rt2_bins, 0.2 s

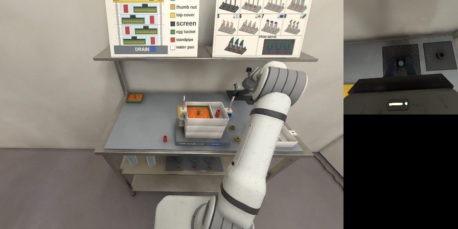R 753 -278 85, 54 1 -84, 2 -100 -1, 25. Base. Head 1 43. Camera 7 152 572, 73 2 -68, 2 -100 0

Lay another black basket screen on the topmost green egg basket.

0 109 147 147 128 125 128 252 128 128 128 128 128
